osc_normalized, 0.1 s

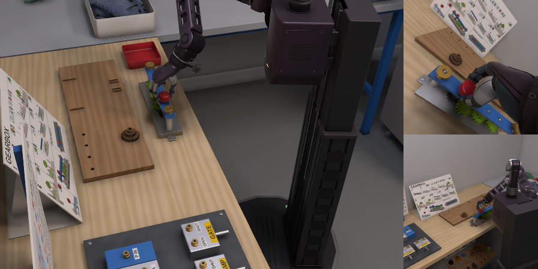R 440 -20 108, 0 0 -100, 96 29 0, 28, tips 12 18 104, 21 59 106, 5 58 105, -9 36 47, -18 35 43. Base. Camera 362 1374 1131, -3 -76 -65, -100 1 3

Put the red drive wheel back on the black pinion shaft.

[-0.001, 0.000, 0.011, 0.000, 0.000, 0.000, 0.23, 0.000, -0.014, 0.000, -0.002, 0.014, 0.000, 0.001, 0.014, 0.000, 0.000, 0.000, 0.000, 0.000, 0.000, 0.000, 0.000, 0.000, 0.000]
